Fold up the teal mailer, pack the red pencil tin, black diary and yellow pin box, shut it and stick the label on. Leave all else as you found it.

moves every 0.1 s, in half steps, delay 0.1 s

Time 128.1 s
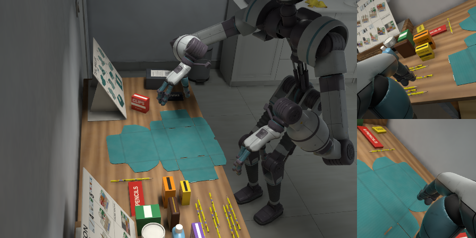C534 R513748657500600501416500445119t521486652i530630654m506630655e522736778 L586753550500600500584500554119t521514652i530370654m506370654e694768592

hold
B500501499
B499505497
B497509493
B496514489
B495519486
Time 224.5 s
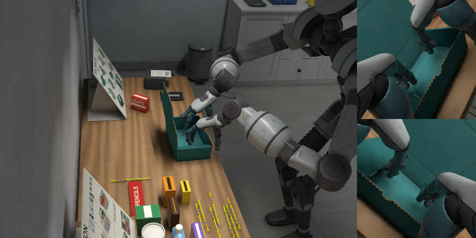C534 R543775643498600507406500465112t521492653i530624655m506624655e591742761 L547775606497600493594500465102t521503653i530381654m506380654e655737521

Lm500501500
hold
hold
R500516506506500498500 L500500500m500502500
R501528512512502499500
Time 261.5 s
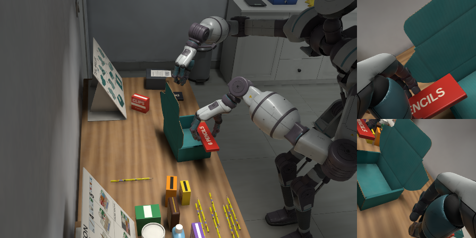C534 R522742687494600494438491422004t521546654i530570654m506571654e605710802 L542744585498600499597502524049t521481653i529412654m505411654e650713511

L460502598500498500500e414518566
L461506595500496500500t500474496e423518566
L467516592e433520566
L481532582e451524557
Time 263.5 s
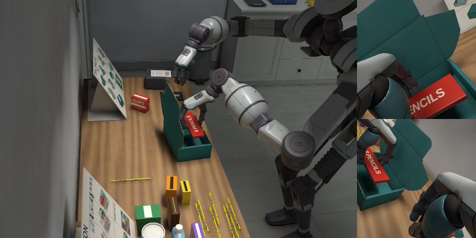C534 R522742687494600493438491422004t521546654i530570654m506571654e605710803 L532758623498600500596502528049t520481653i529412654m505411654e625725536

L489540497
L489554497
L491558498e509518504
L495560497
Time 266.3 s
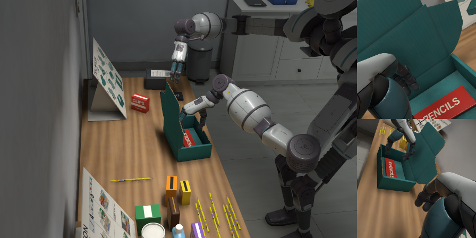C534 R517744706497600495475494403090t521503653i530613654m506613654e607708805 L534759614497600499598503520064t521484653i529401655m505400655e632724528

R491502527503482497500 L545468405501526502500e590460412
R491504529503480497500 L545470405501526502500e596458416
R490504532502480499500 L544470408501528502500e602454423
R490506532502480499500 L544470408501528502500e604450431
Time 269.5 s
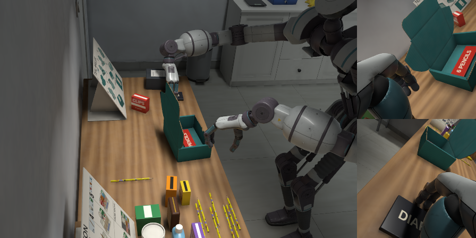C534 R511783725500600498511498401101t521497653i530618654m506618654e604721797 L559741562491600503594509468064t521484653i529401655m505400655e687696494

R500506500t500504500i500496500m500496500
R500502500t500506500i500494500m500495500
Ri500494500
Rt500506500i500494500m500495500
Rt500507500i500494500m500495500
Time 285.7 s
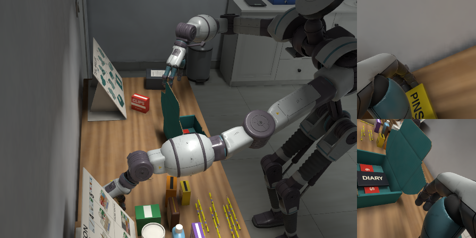C534 R512742685495600492452491413088t521503653i530612655m505612655e590708803 L451783504498600499592502538082t521496653i530394655m506393655e584709544

Lt501474499i500515499m500508499
Lt501473499i500515499m500509499
Li500515499
L499502498
L499484498
L499462498
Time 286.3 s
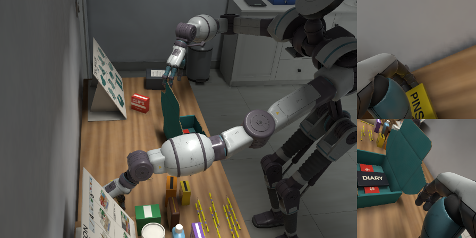C534 R512742685495600492452491413088t521503653i530612655m505612655e590708803 L451783504499600500592501538080t521495653i530395655m506394654e584709544

L499432498
L501414502
L503398505500504500500e520464457
L510396514502506499500e526464452
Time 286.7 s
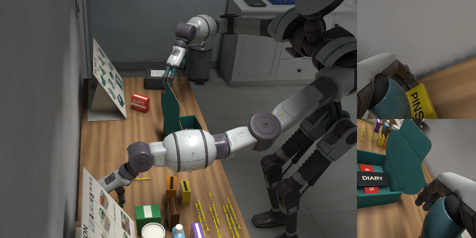C534 R511742685496600492452491413088t521503653i530612655m505612655e590708803 L451770504498600499592502538079t521494653i530395655m506394654e588706537

L526402526502512499500e541476444
L543414536502518499500e555488435
L567438542502524499500e573500426
L589464545501526498500
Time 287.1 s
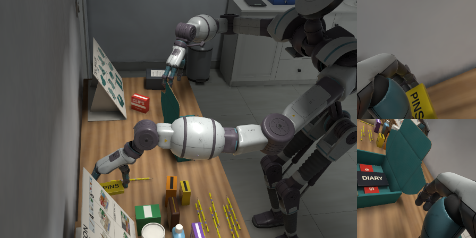C534 R511742685495600492452491413088t521503653i530612655m505612655e590708803 L456749509498600499595503530079t521494653i530395655m506394654e597701525

L599482544502528499500
L602494541504528499500
L602500541503528497500e590508443
L601500543503528497500e586500450
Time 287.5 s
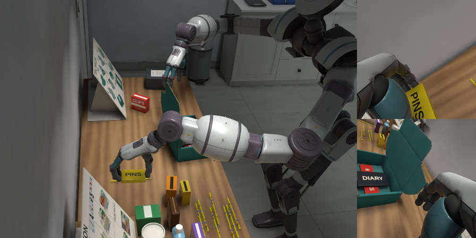C534 R512742685496600492452491413088t521503653i530612655m505612655e590708803 L476744519497600498599503511079t521494653i530395655m506394654e617704509

L601500543503528497500e585498454
L602500541503528497500e582494459
L602502541503528497500
L602500541503526497500
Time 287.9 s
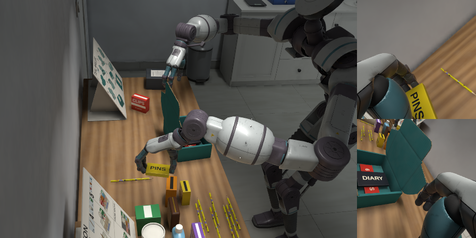C534 R512742685496600492452491413088t521503653i530612655m505612655e590708803 L501744529497600499599503488079t521494653i530395655m506394654e641703497

L603502543503526497500
L603500543503528497500
L603500543501528498500e577476477
L600500541501528498500e575472480
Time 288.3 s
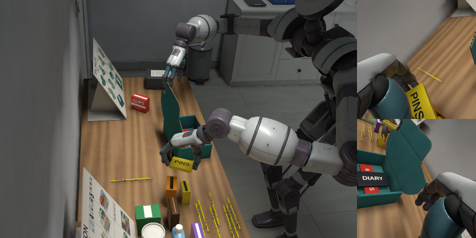C534 R512742685496600492452491413088t521503653i530612655m505612655e590708803 L521744537497600500596502471079t521494653i530395655m506394654e654702492

L601500543503528497500e572470483
L598502548503528497500
L586502560501530498500
L568502577501534498500
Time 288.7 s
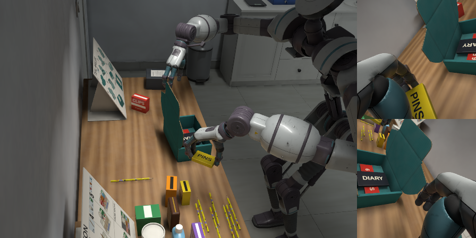C534 R512742685496600492452491413088t521503653i530612655m505612655e590708803 L542744547498600500588502453079t521494653i530395655m506394654e670695488

L531502593503534497500
L497502604503534497500
L471502607501532498500t503474499i499516499e406542521
L458502605501528498500e394542529
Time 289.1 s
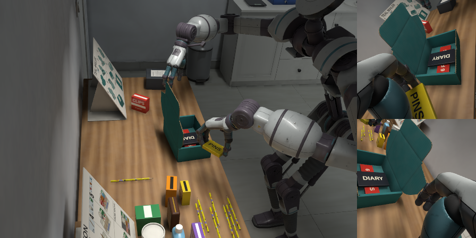C534 R512742685495600492452491413088t521503653i530612655m505612655e590708803 L550744569498600501571502430079t521494653i530395655m506394654e662700491

L455498601502526499500e391540535
L457500603502526499500e395538541
L457498603500526500500
L457500603500526500500
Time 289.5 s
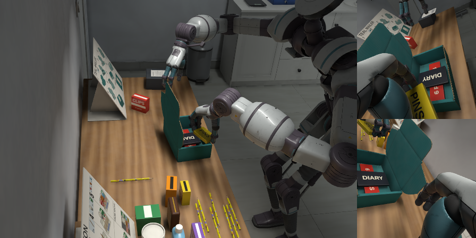C534 R512742685496600493452491413088t521503653i530612655m505612655e590708803 L542745588499600501558502419079t522495653i530395654m506395654e644707497

L460508600500526500500
L464512597501526502500t500474498
L478530587502524501500e432524549
L494548572500520500500
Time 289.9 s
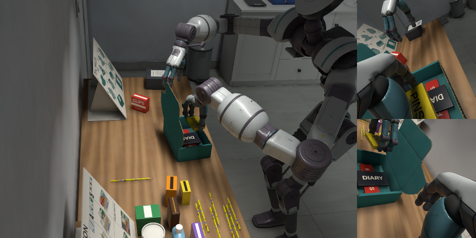C534 R511742685496600493452491413088t521503653i530612655m505612655e590708803 L533746610500600501541501409079t522494653i530395654m506394654e623714509

L507556550501516502500
L515552531501512502500
L512532513
L505510505
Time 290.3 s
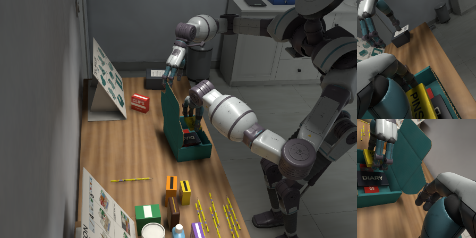C534 R511742685496600492452491413088t521503653i530612655m505612655e590708803 L534757622500600501529501404079t521494653i530395655m506394654e616719515

hold
hold
L493520498
L487540497
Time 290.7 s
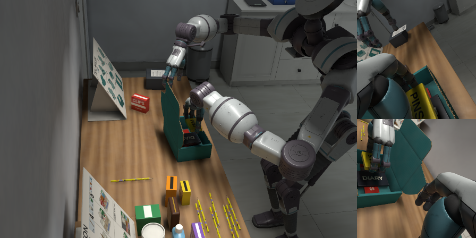C534 R512742685496600492452491413088t521503653i530612655m505612655e590708803 L534758622499600501528502404079t521494653i530395655m506394654e617721516

L487554497
L487554497
L491548496
L497538497
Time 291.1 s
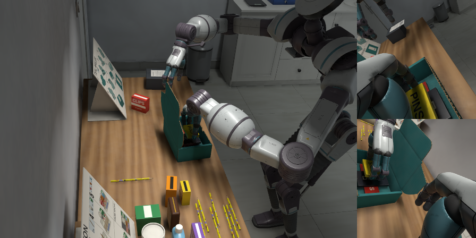C534 R511742685496600492452491413088t521503653i530612655m505612655e590708803 L532768622500600502528501404079t521494653i530395655m506394654e617725518

L499528498
L500522500
L500514500
Le499496498
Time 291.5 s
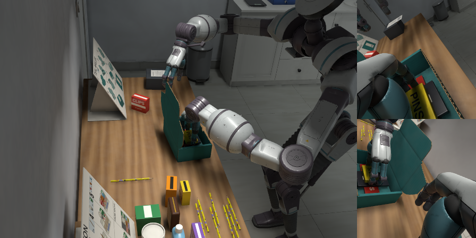C534 R512742685495600492452491413088t521503653i530612655m505612655e590708803 L531776622500600502528502404079t521494653i530395655m506394654e618728519

hold
hold
hold
hold
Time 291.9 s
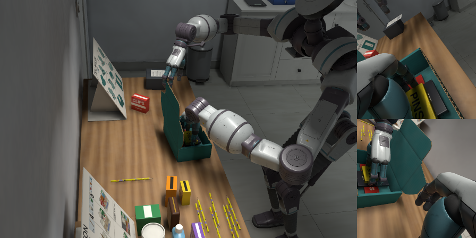C534 R512742685496600492452491413088t521503653i530612655m505612655e590708803 L531776621499600501528502404079t521494653i530395655m506394654e618727518

Lt500487500i500508500m500504500
Lt501500500i500501500m500501500
Lt500501500i500499500m500499500
hold
Lt499500500i500499500m500499500
Li500499500m500499500
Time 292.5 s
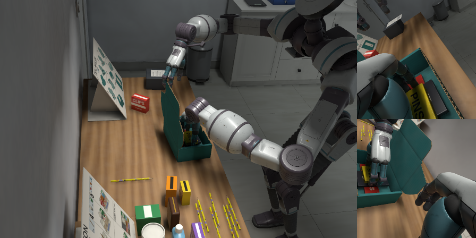C534 R512742685496600492452491413088t521503653i530612655m505612655e590708803 L531776621499600501528502404084t521497653i530393655m506393655e618727518

Lt500504500i500495500m500495500
Lt500505500i500492500m500493500
Lt501503500
Lt500499500
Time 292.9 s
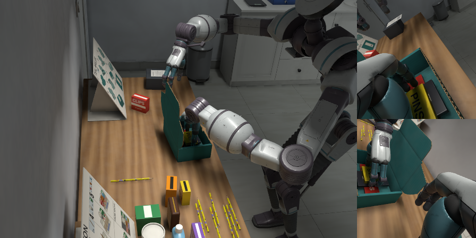C534 R512742685496600492452491413088t521503653i530612655m505612655e590708803 L531776621499600501528502404095t521502653i530386655m506387655e618727518

hold
Lt500498500
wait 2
L501490502
L502470501
L502452501
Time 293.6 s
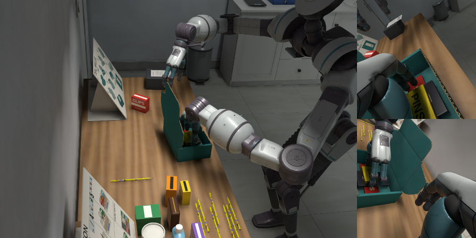C534 R512742685496600492452491413088t521503653i530612655m505612655e590708803 L531774622500600502528502404094t521499653i530385655m506386655e618727518

L504442501
L509440504
L516440506
L520446507e497474488
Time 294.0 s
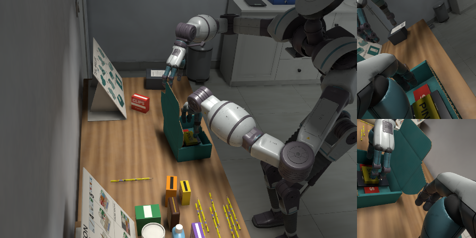C534 R512742685496600492452491413088t521503653i530612655m505612655e590708803 L533762622499600501528502404094t521499653i530385655m506386655e617723517

L522452506e499474488
L518468506
L509486502
hold
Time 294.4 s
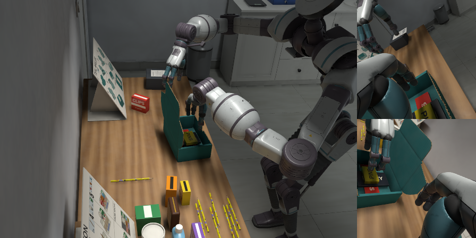C534 R512742685495600492452491413088t521503653i530612655m505612655e590708803 L537753623499600501528501404094t521499653i530385655m506386655e617718515

L500500500
hold
hold
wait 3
B496500500
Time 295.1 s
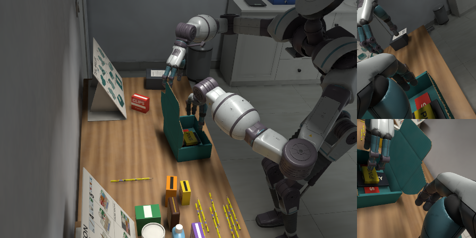C534 R512742685496600492452491413088t521503653i530612655m505612655e590708803 L537753623499600501528502404094t521499653i530385655m506386655e617718515

B483500500
B467500500
L511492503 B456500500
B453500499
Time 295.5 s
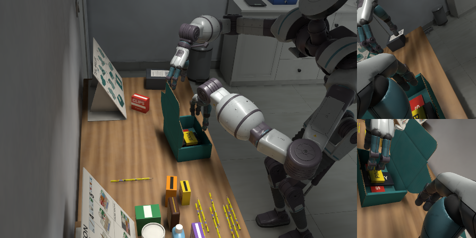C534 R522742688496600492452492412088t521503653i530612655m505612655e601708806 L548754626500600502528501404094t521499653i530385655m506386655e628718517

B460500499
B475500500
hold
hold
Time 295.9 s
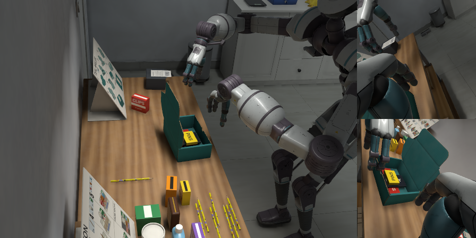C534 R536741691495600492452491413088t521503653i530612655m505612655e614708809 L562752629499600501528502404094t521499653i530385655m506386655e640718520

hold
hold
hold
hold
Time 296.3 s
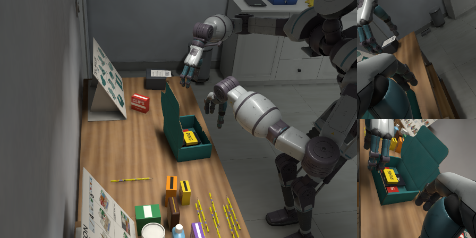C534 R534742691496600492452491413088t521503653i530612655m505612655e613708809 L559753629500600501528502404094t521499653i530385655m506386655e639718520

hold
hold
hold
hold
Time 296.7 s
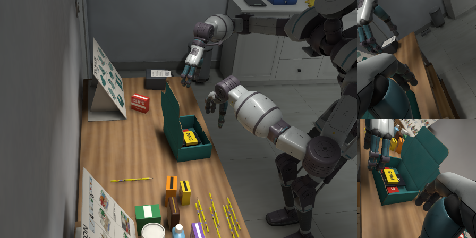C534 R534742691496600492452491413088t521503653i530612655m505612655e613708809 L560753629500600501528501404094t521499653i530385655m506386655e639718520

R501494487500490500500t500502500i500498500m500499500 Lt500502500i500498500m500497500
R497488474498480501500t500504500 Lt500503500i500497500m500496500
R490486461498474501500t500501500i500499500 Li500497500
R488482456498468501500 L498502499500498500500
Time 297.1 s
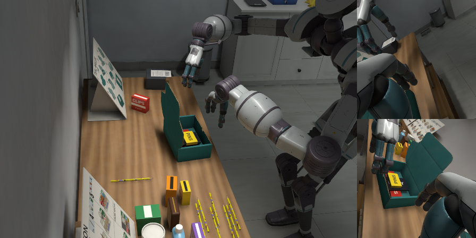C534 R534740687496600491461490408085t521506653i530611655m505611655e610709806 L560753629499600501528501404099t521502653i530383655m506383655e639718520

R491480453498464499500 L495500491500490500500
R491478451498464499500 L495496483500482500500
R490478447496466501500 L493494475500474500500
R489474443492466500500 L492496471500468500500
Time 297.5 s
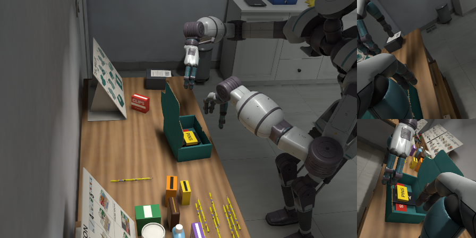C534 R532736676499599488486488402086t521505653i530611655m505611655e600714796 L559753627500600501537501407100t521502653i530382655m506382655e641718519

R483470436485472498500 L490496470500466500500
R477466431477480498500 L486498473498466501500
R479468437470492498500 L480504480498464501500
R480472449467504494500e496528476 L475514492498466501500
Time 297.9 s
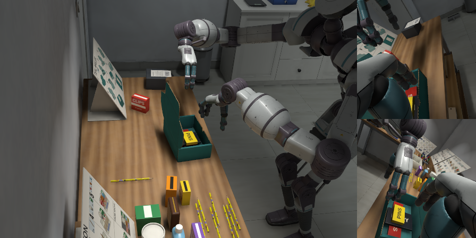C534 R528729662503597475505475403086t521505653i530611655m505611655e590719782 L556752620500600500560500420100t521502653i530382655m506382655e646717515

R481476460467514494500 L469528515500480500500
R483480467467518494500 L464540537
R484482471469520494500 L464542545498504501500e460520536
R484484473469522492500 L471534539498506501500e465512532
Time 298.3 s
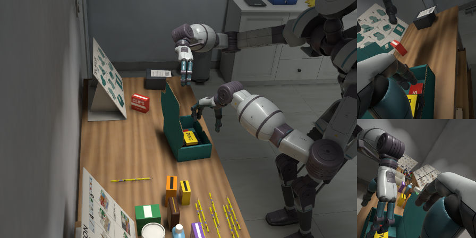C534 R524722651503587451492451413086t521505653i530611655m505611655e592727778 L548760626500600500569500427100t521502653i530382655m506382655e640721521

R486482473469522492500 L483520523
R488482472469522494500
R485484469469522494500
R479484466472520495500
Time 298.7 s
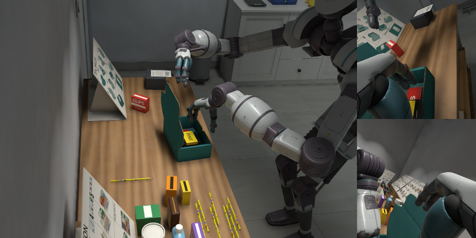C534 R520718644499574432476434429086t521505653i530611655m505611655e596735776 L546762629500600500568500426100t521502653i530382655m506382655e637722524

R461492461480514495500
R445498457487510497500e478516450
R441504456e471506446
R448514462e471506448
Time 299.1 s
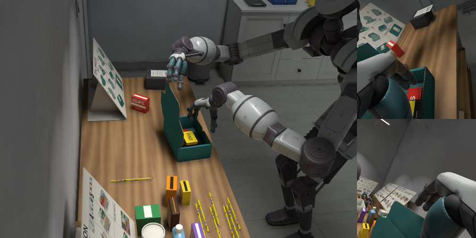C534 R511716636495566425470428438086t521505653i530611655m505611655e594739769 L546762629500600500568500426100t521502653i530382655m506382655e638722524

R469530471e488514462
R489546482e505522480
R499548488e511524489
R502548491e512522491
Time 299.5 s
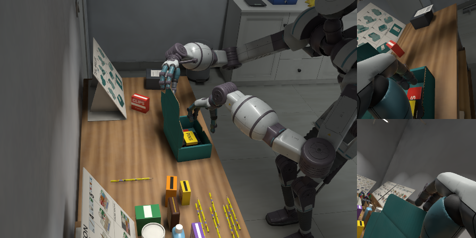C534 R506723630495566425470428438086t521505653i530611655m505611655e591742761 L546762629500600500568500426100t521502653i530382655m506382655e638722523

R500530494
hold
hold
hold
